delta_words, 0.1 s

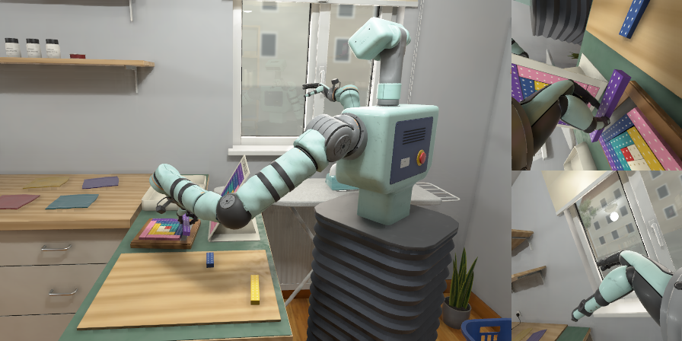R 221 52 1531, -97 20 14, 6 -38 92, 81, tips 13 -10 103, 18 89 104, 3 90 105. L -225 474 1046, -30 85 42, -95 -22 -24, 9, tips 13 -24 104, 13 -53 105, 6 -37 53. Base. Camera 551, 0 27 96, 100 -2 0

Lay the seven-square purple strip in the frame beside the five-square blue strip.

R right 0 tipaway 0 L left 2 down 7 away 33 cw 11 tipleft 2 close 9t501489497i502511496m500500500 B500500500
